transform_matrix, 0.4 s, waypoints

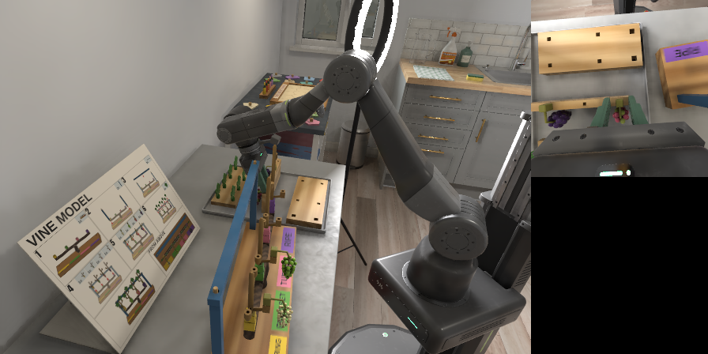R 368 -443 98, -32 21 -93, 55 83 0, 32. Base. Camera 742 434 692, -34 -79 -51, -93 37 4
matrix: -0.770 0.554 -0.317 0.368 0.514 0.833 0.208 -0.443 0.379 -0.003 -0.925 0.098; gripper: 0.032
base: 0.000 0.000 0.000

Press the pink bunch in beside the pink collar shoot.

matrix: -0.769 0.554 -0.318 0.368 0.513 0.833 0.209 -0.443 0.380 -0.003 -0.925 0.098; gripper: 0.000
